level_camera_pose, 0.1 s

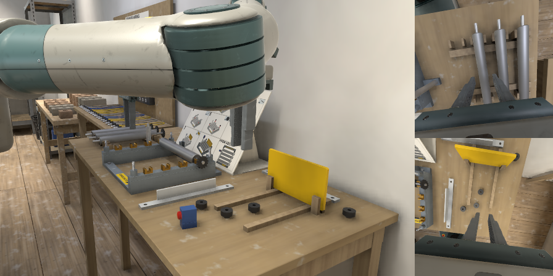R 75 180 689, 0 100 0, 52 0 -85, 26. L -336 293 1403, 0 100 0, -53 0 85, 51. Base. Camera 375, 0 24 97, 100 -1 0
R519545422500600500552500415026 L416573601500600500447500585051 B500500500

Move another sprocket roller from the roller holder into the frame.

L416574601
